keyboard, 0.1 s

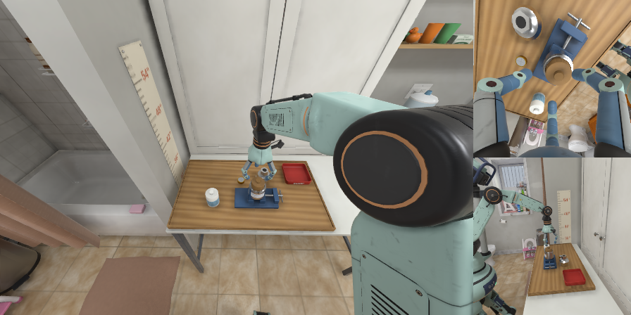R 84 485 423, 0 100 1, -5 1 -100, 72, tips 0 -44 146, 38 22 146, -38 22 146. Base. Camera 1533, 0 69 73, 100 0 0

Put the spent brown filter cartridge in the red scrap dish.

> d1 f1 s1
